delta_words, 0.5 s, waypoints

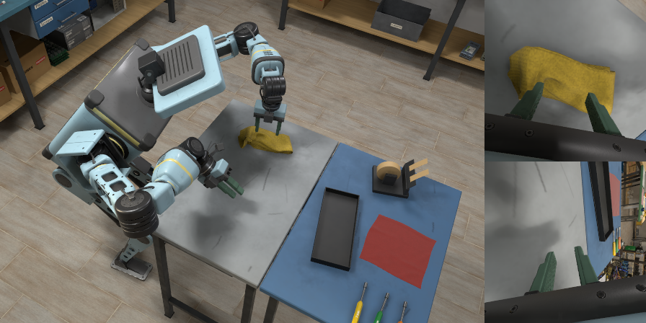R 51 1164 892, 73 63 -25, 60 -77 -21, 30. L 165 1178 1202, 0 100 0, 98 0 -20, 66. Base. Camera 2061, 5 75 66, 100 -6 0

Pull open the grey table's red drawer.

R right 0 L right 1 down 34 away 2 cw 2 B500500500
